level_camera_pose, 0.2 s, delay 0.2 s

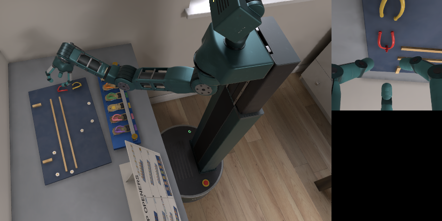R -433 1037 730, -42 88 -22, 2 -24 -97, 47, tips 0 -32 152, 27 16 152, -27 16 152. Base. Camera 1135, 7 87 49, 100 -9 0
R392759433458588478502476403047t500500500i500500500m500500500 B500500500

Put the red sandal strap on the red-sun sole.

R392766433458588478502476403047
